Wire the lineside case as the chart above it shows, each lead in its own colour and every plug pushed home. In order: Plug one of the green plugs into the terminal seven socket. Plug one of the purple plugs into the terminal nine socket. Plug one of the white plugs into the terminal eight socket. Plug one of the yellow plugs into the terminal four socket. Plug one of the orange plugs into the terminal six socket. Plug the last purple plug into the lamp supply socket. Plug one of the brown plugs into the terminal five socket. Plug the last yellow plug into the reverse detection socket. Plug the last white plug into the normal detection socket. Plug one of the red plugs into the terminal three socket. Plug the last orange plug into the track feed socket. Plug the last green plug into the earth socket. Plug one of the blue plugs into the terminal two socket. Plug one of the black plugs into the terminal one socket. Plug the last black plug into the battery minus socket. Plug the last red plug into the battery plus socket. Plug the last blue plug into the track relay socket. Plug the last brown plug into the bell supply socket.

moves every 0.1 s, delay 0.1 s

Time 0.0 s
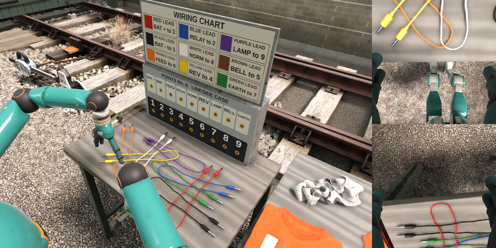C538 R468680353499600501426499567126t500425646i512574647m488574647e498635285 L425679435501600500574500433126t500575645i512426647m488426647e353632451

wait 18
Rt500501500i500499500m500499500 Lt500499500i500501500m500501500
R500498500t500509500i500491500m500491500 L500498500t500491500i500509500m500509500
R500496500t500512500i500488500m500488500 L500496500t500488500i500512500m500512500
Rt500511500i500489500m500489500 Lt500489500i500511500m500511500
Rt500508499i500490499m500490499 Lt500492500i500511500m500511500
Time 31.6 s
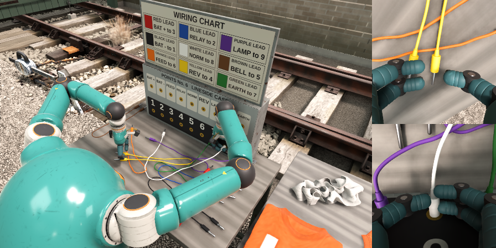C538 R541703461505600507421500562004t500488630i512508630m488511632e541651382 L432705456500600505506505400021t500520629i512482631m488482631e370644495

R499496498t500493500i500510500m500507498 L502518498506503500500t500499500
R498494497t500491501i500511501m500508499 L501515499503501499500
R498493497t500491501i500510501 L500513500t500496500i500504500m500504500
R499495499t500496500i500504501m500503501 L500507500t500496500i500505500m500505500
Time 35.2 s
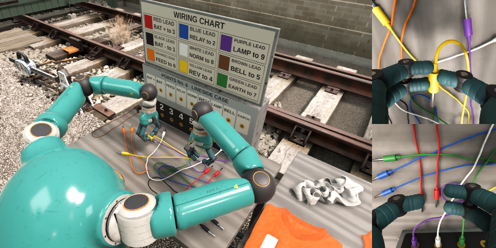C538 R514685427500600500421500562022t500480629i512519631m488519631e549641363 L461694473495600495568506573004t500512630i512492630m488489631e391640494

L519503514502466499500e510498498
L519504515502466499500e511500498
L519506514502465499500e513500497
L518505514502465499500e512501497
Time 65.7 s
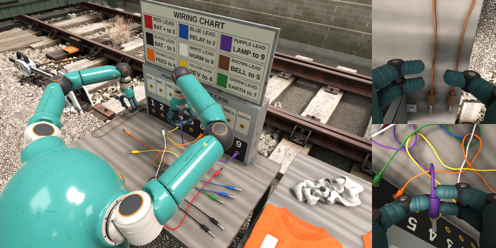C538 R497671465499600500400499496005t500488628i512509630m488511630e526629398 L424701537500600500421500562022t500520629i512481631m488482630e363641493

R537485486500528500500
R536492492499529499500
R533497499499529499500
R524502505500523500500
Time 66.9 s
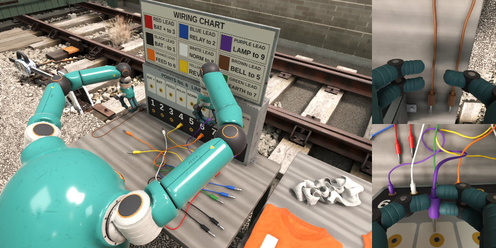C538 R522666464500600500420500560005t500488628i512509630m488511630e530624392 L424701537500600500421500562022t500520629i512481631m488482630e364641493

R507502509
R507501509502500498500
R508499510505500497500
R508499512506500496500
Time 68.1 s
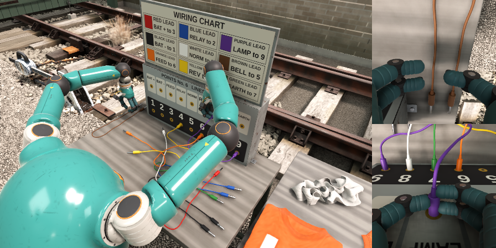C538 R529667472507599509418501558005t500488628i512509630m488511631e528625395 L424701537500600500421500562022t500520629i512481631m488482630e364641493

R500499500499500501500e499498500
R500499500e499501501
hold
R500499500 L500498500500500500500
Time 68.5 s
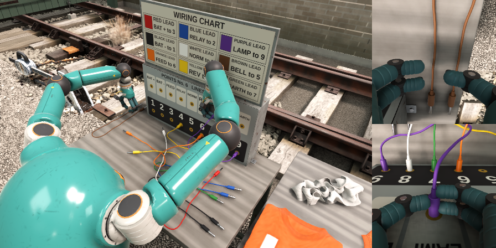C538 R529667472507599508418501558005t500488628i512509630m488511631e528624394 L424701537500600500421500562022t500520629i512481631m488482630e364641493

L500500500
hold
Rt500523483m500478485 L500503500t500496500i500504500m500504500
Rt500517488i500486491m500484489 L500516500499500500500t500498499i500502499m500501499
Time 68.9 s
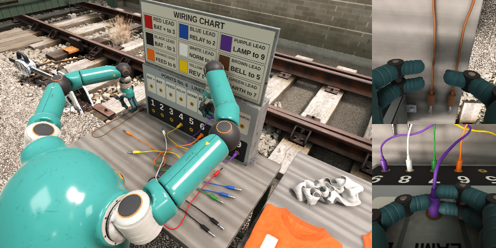C538 R529667472506599508418501558005t500488628i512509630m488511631e528624394 L424701537500600500421500562020t500519629i512482631m488482631e364641493

R499499500t500503497i500499497m500497496 L499529500499500499500t500494497i500505498m500505498
R499498499t500493501i500508500m500506499 L499530500t500500499i500501500m500501500
R499496499t500492502i500509501m500507499 L500522500t500496498i500505498m500505499
R498493498t500492502i500509501m500507500 L500514500t500500502i500501501m500500501
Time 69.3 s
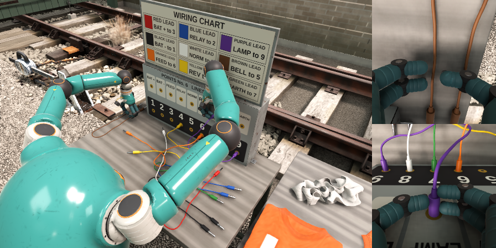C538 R529666472507599508418501558012t500485628i512513629m488514630e528624394 L424712537501600499421501562014t500516628i512485630m488485630e364645494

R498493497t500496501i500505501m500504500 L499509500t500498500i500502499m500502499
Rt500499500i500501500m500501500 Lt500499502i500502501m500502501
R500499500t500501500 L500502500t500497501i500504501m500504501
Lt500497501
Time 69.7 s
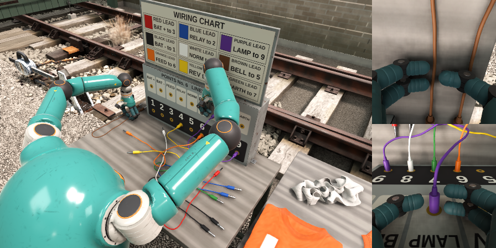C538 R528664471507599508418501558023t500480630i512519631m488519630e528623394 L424715538501600499421501562009t500514628i512488630m488488630e364647494

Lt500496501i500504501m500504501
Li500504501m500504501
Lt500497501i500504501m500504501
Lt500497500i500505500m500505500
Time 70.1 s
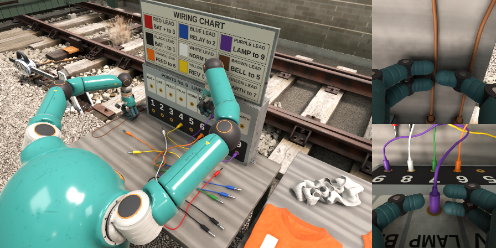C538 R528664471507599508418501558021t500480630i512519630m488519630e528623394 L424714537501600499421501562000t500510629i512493630m488493630e364647494

L499503500t500496500i500505500m500505500
Lt500496500i500505500m500505500
Lt500501500i500505500m500505500
Lt500497498i500503498m500503498
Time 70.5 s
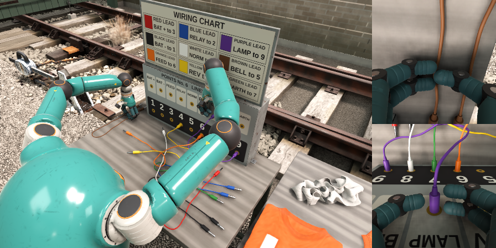C538 R528664471507599508418501558021t500480630i512519630m488519630e528623394 L424714537501600499421501562000t500508630i512495631m488495631e364647494

Lt500491494i500507495m500507495
Lt500486491i500510493m500510493
R499499499 L498503500t500486491i500511493m500511493
R496496491 L496503495
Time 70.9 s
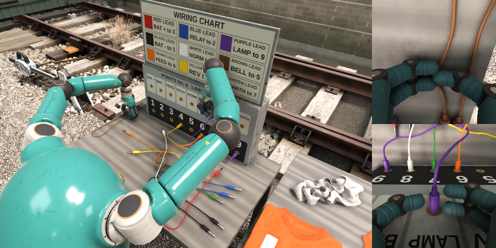C538 R528664471507599508418501558021t500480630i512519630m488519630e528623394 L424714537501600499421501562000t500507629i512497630m488496630e364647494

R492493480499501501500 L492503490t500487491
R490495466498501502500 L487502484
R490499455498501502500e524496464 L484502479
R492503450498501501500 L483502477
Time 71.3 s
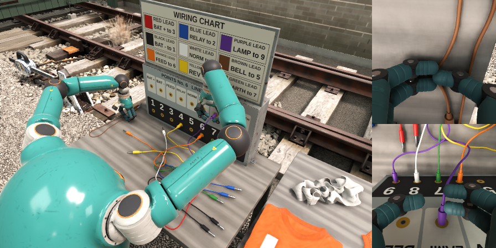C538 R524662457505600506419500559021t500480630i512519630m488519630e536621382 L420714531501600500421501562000t500507629i512497630m488496630e356645492

R493506449498501501500 L483502477
R494508450498501502500 L484501478e480488492
R495510450497501502500 L483501478e482488492
R496511450497501502500 L483501478
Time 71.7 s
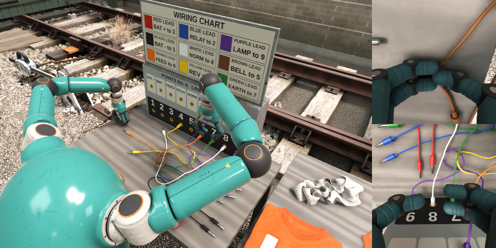C538 R521665435503600504420500560021t500480630i512519630m488519630e545622364 L413714522501600500421501562000t500507629i512497630m488497630e347641488

R497512452497501503500 L483501478
R498511461497501503500 L484501478499500500500
R498507472498501502500 L485500479
R499504486498501501500 L487500483
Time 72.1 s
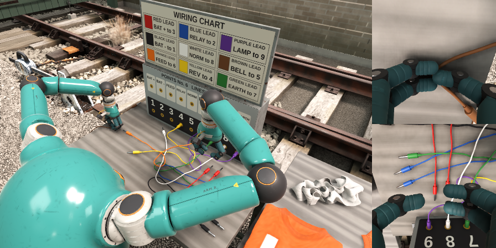C538 R520669418501600501421500561021t500480630i512519630m488519630e548623351 L407714514501600499421501562000t500507629i512497630m488497630e341638485

L491500488
L495501494t500493494i500505496m500504496
Lt500504498i500494499m500493499
Lt500512501i500486501m500486501
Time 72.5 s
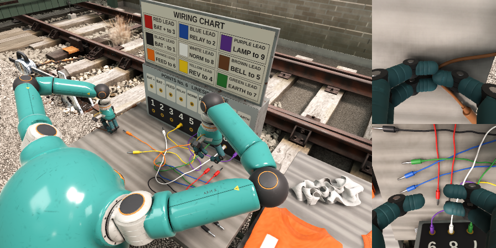C538 R520670416500600500421500561021t500480630i512519630m488519630e548624348 L403714509501600499421501562000t500507629i512496630m488497630e336636482

L501499500t500513501i500484501m500484501
L501497500i500489501
L501495501t500505501m500495501
L502487504t500501500
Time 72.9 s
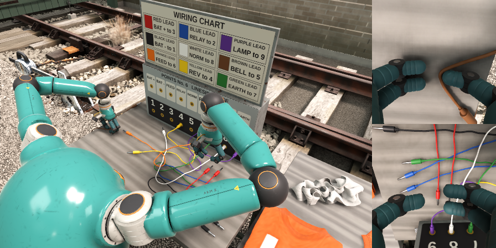C538 R520670416500600500421500561021t500480630i512519630m488519630e548624348 L403714509501600499421501562020t500519629i512482630m488482630e336635482

L504478510
L511474524
R500500500 L518475538
L522482547
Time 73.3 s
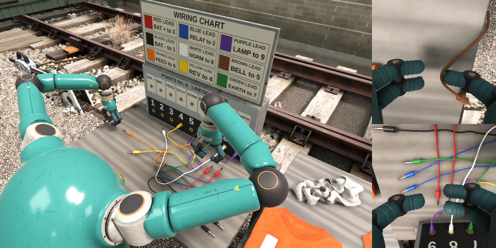C538 R520670416500600500421500561021t500480630i512519630m488519630e548624348 L408703519501600499421502562022t500520629i512481630m488481631e342636485

L524489550
L524495551
L524499550e552509516
L522502544
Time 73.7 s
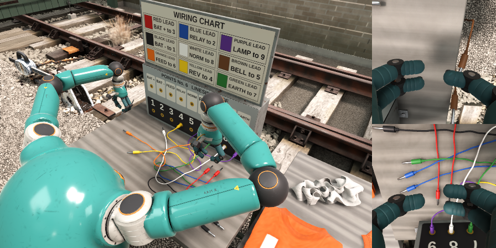C538 R520670416500600500421500561021t500480630i512519630m488519630e548624348 L418700541501600498421502562022t500520629i512481630m488481631e362641493

L520503538
L518505534502499500500
L515507528
L513507523
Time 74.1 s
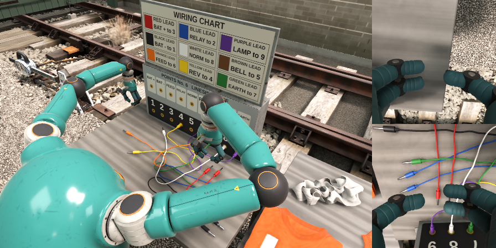C538 R520670416500600500421500561021t500480630i512519630m488519630e548624348 L426701555501600498421502561022t500520629i512481630m488481631e379644495

L508505514
L503502505
hold
hold
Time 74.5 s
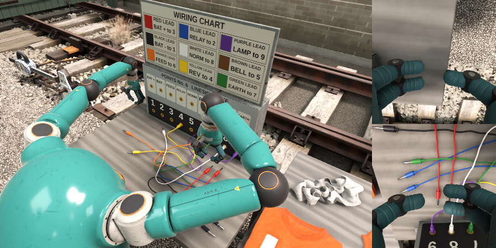C538 R520670416500600500421500561021t500480630i512519630m488519630e548624348 L429703559501600499421502561022t500520629i512481630m488481631e394646494

hold
hold
L495495499500508500500t500504500i500496500m500496499
L488489497500516500500
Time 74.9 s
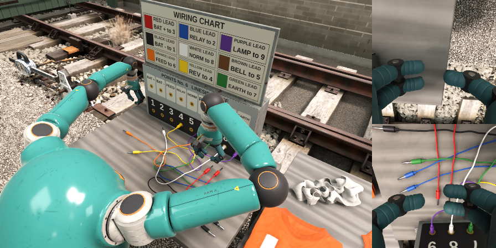C538 R520670416500600500421500561021t500480630i512519630m488519630e548624348 L428702559501600499424501565023t500520629i512480630m488481631e392645494

L474485493500521500500m500496500
L461485488500524500500
L452485485499524500500
L448487484499522500500
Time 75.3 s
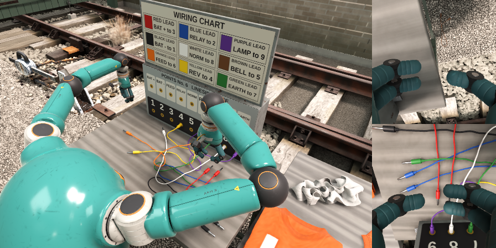C538 R520670416500600500421500561021t500480630i512519630m488519630e548624348 L412695555500600499450501587029t500524629i512477630m488477631e369641494

L447488484499520500500
L447488484499519500500
L446489484500518500500
L446490484500517500500
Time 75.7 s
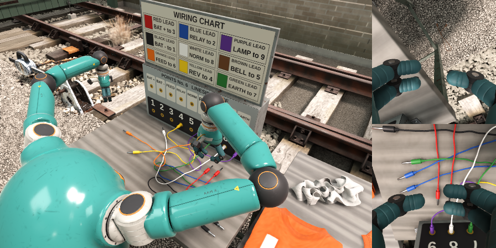C538 R520670416500600500421500561021t500480630i512519630m488519630e548624348 L388690548500600500478500598029t500524629i512477630m488477631e345635487

L446491483499517500500
L446492484499517500500
L446492484499518500500
L446492484499518500500
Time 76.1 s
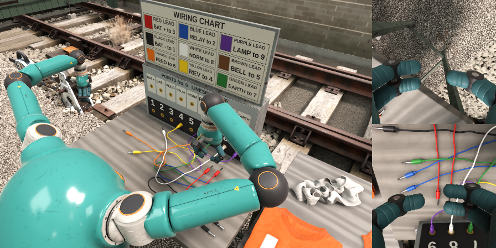C538 R520670416500600500421500561021t500480630i512519630m488519630e548624348 L367687541499600500501500600029t500524629i512477630m488477631e332630478

L446492484500519500500
L446493484500521500500
L448493485500524499500
L453493486500526499500e485491476
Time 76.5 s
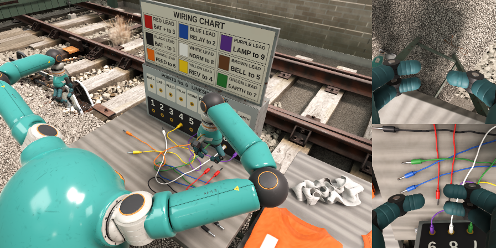C538 R520670416500600500421500561021t500480630i512519630m488519630e548624348 L343684534500600500532500595029t500524629i512477630m488477631e321622465

L465496490500524500500
L481498495500520500500
L492499498499512501500
hold
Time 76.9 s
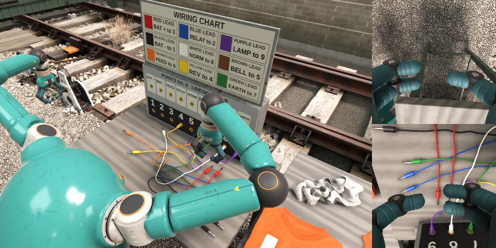C538 R520670416500600500421500561021t500480630i512519630m488519630e548624348 L330682530500600500561500579029t500524629i512477630m488477631e316619457

hold
R500500499500507500500t500498500i500502500m500502500 L506499497500507500500t500498500i500502500m500503500
R501500497500515500500 L513498492500515500500t500496499i500502499m500502499
R501501493500523500500e499494490 L526495484500521500500t500498500i500502500m500502500
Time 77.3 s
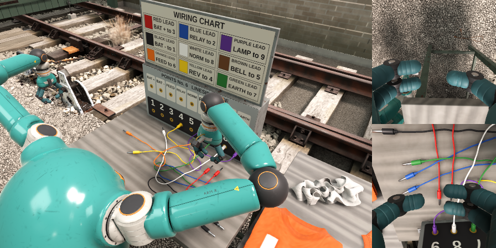C538 R520670416500600500426500567023t500480630i512519631m488520630e548624348 L332682529500600500568501574028t500523629i512478630m488478631e316619457

R502503489500529500500 L540493477500524499500t500496499i500502499m500502499
R503503484500532500500 L546492473500522499500t500493497i500505498m500505498
R503504481501533500500 L548491471500520500500t500491496i500507497m500507497
R503505479500533500500 L548491471500518500500t500503502i500499501m500499501e499502501
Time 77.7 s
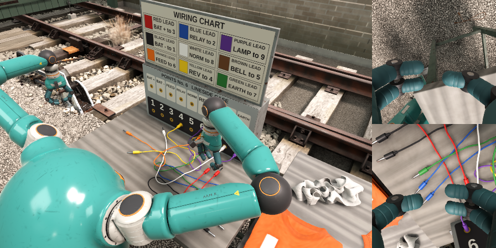C538 R521671409500600500468500595025t500479630i512521631m488521630e548622340 L352678517499600501590501544015t500515626i512483628m488483629e314617452

R504505477500532500500 L548491471499517499500
R504505477500532500500 L548492472499517499500t500507503
R504505477500532500500 L548493471499518500500
R504504478500532500500 L548491471499518500500
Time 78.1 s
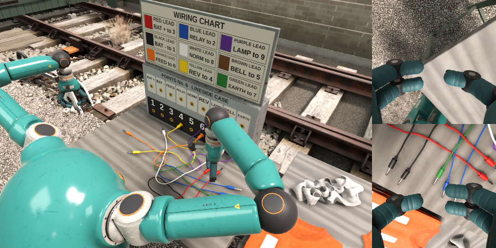C538 R523673400500600500511500599025t500479630i512521631m488521630e547622331 L370675506499600501598501522024t500521629i512480630m488480630e315618455

R503503480500533500500 L548491472499519499500
R503503484500532500500 L547492473499522499500
R502503488500531500500 L543493474500524499500
R501502492500526500500 L530495482500521500500
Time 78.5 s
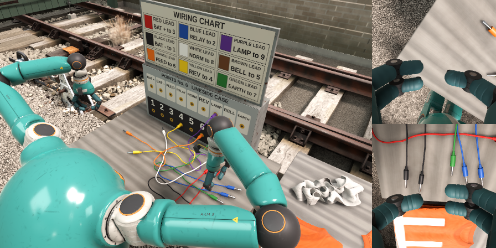C538 R524674392500600500557500582025t500479630i512521631m488521630e545622321 L391671493500600500599501489025t500521629i512480630m488480630e321621465

R500501496500518500500 L517497490499517500500
R500500499500509500500 L508499496499510499500
R500500500500503500500
hold
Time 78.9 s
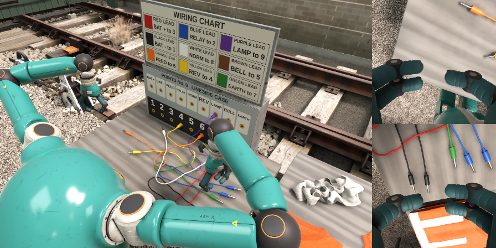C538 R524675391500600501574500567025t500479630i512521631m488521630e544622318 L398670489500600500595500469025t500521629i512480630m488480630e327623471

hold
hold
B499502500
B499504500
R499499500 B498506500
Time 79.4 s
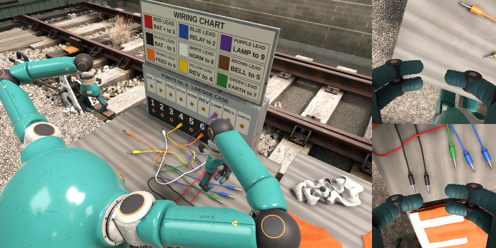C538 R524675391500600501574500567025t500479630i512521631m488521630e544622318 L398670489500600500595500469025t500521629i512480630m488480630e326623471

B498508500
B497511500
B497513500
B496514500
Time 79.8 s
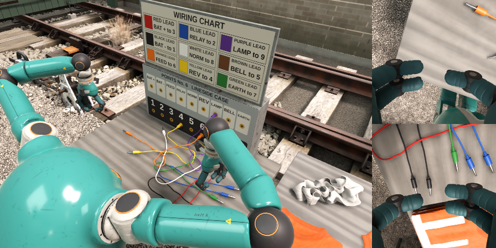C538 R521675392500600501574500567025t500479630i512521631m488521630e541622320 L395670491500600500595500469025t500521629i512480630m488480630e323623472

B496516501
B496518501
B495520500
B494521500
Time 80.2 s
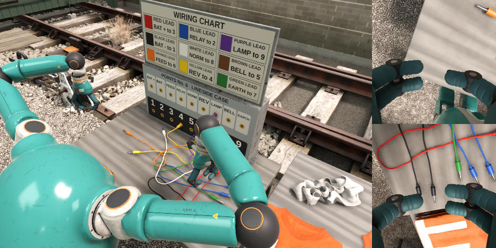C538 R514675395500600501574500567025t500479630i512521631m488521630e534622323 L388670494500600500595500469025t500521629i512480630m488480630e316623475

B494523500
B494525500
B493527501
B493528501
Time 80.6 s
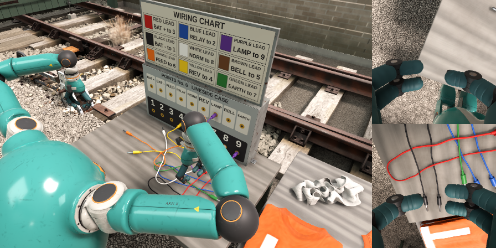C538 R503675400500600501574500567025t500479630i512521631m488521630e522622329 L377670499500600500595500469025t500521629i512480630m488480630e303623481

B493529500
B492531500
B491532501
B491533501
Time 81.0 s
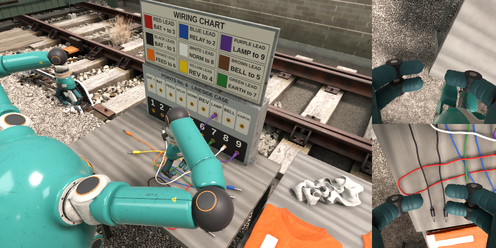C538 R492675405500600501574500567025t500479630i512521631m488521630e512622333 L366670504500600500595500469025t500521629i512480630m488480630e294623485

B491534500
B491536500
B491537501
B491537501
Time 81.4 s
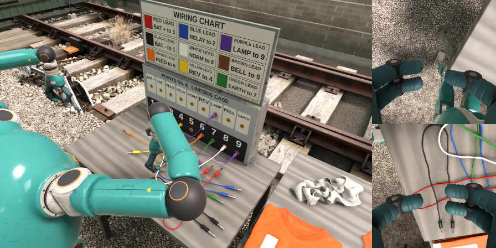C538 R476675412500600501574500567025t500479630i512521631m488521630e494622341 L349670511500600500595500470025t500521629i512480630m488480630e275623493

B491537501
B490538500
B490539500
B490539501
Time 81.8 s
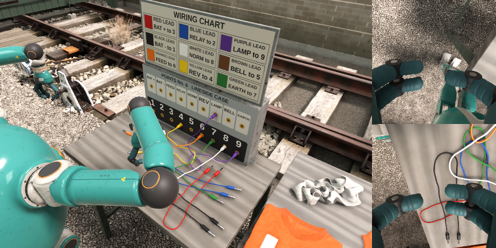C538 R460675419500600501574500567025t500479630i512521631m488521630e478622348 L333670517500600500595500470025t500521629i512480630m488480630e259623500

B490539501
B490540501
B490540500
B490540500
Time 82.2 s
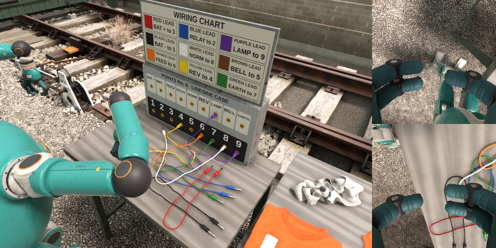C538 R445675426500600501574500568025t500479630i512521631m488521630e465622354 L318670524500600500595500470025t500521629i512480630m488480630e246623505

B490539501
B489539501
B490539501
B490539501
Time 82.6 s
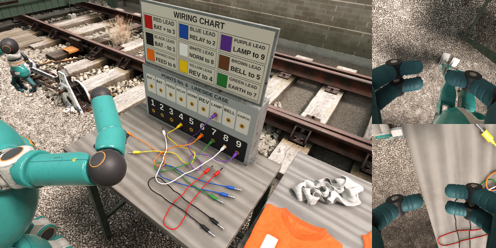C538 R426675434500600500573500568025t500479630i512521631m488521630e444622363 L298670532500600500595500470025t500521629i512480630m488480630e225623513

B490538500
B491537500
B491536501
B491535501
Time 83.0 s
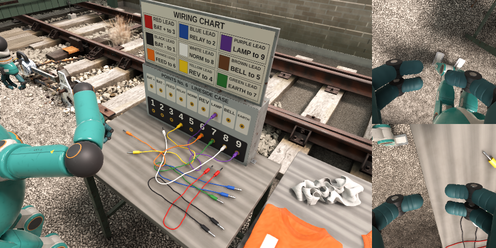C538 R412675441500600500573500568025t500479630i512521631m488521630e433622369 L284670538500600500595500470025t500521629i512480630m488480630e213623519

B491534500
B491533500
B492532501
B492531501
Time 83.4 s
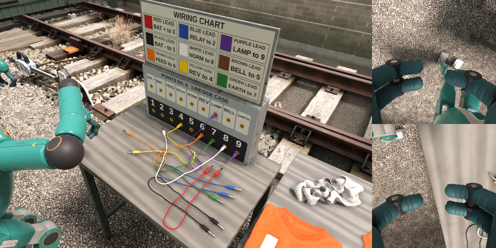C538 R397675447500600500573500568025t500479630i512521631m488521630e418622375 L269670544500600500596500470025t500521629i512480630m488480630e198623524

B493529500
B493528500
B493526501
B493525501
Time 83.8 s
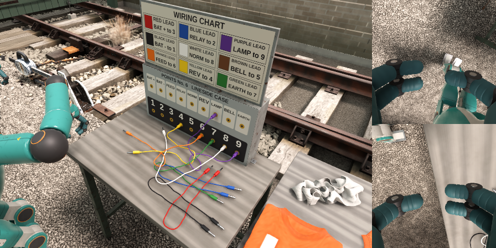C538 R384675452500600500573500568025t500479630i512521631m488521630e406622380 L257670549500600500596500471025t500521629i512480630m488480630e185623530

B494523500
B495522500
B495520500
B495518500
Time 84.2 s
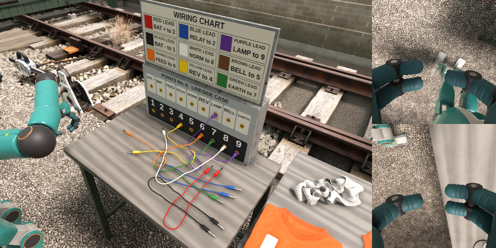C538 R374675457500600501573500568025t500479630i512521631m488521630e396622385 L246670553500600500596500471025t500521629i512480630m488480630e175623534

B496516500
B497514501
B497512501
B497510500
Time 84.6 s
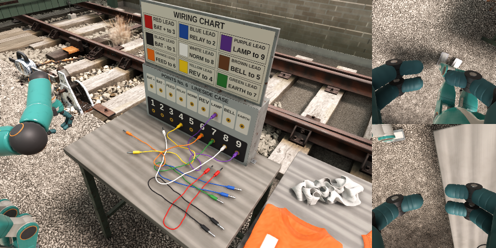C538 R367675460500600500573500568025t500479630i512521631m488521630e387622389 L239670557500600500596500471025t500521629i512480630m488480630e167623537

B498508500
B499506500
B499504500
hold
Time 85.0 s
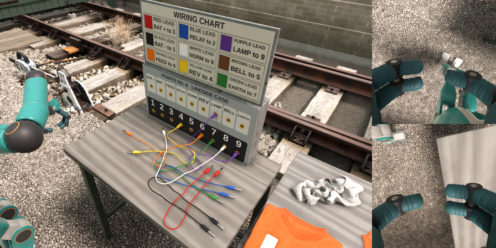C538 R364675462500600500573500568025t500479630i512521631m488521630e385622390 L235670558500600500596500471025t500521629i512480630m488480630e164623538

hold
B501501498
B502504496
B502506494
